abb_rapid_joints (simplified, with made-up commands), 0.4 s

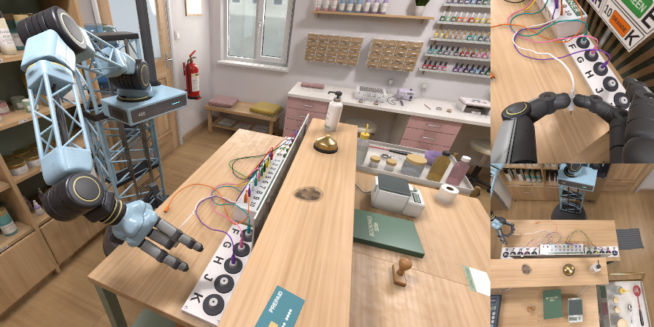R joints 57 62 25 72 19 64 -38, 734 -403 124, 27 60 -75, 95 -30 10, 4, tips 0 -15 158, 30 98 175, 0 12 160, -30 95 176. Torso joints 594. Camera 1168 -727 682, -46 72 -52, 83 56 4
MoveAbsJ [57.4,61.8,25.0,72.1,19.1,63.8,-37.5], v10, fine, tool0;
g_MoveTo 3.7;
Set_thumb [0.0,-15.2,157.7];
Set_index [30.3,98.3,174.7];
Set_middle [0.0,11.8,160.1];
Set_ring [-30.3,95.2,175.8];
Set_torso [593.8];

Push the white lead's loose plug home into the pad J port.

MoveAbsJ [58.3,73.5,30.5,58.5,31.8,66.4,-29.0], v300, fine, tool0;
g_MoveTo 0.0;
Set_thumb [0.0,-7.5,153.6];
Set_index [30.3,93.9,176.3];
Set_middle [0.0,0.1,153.4];
Set_ring [-30.3,94.8,176.0];
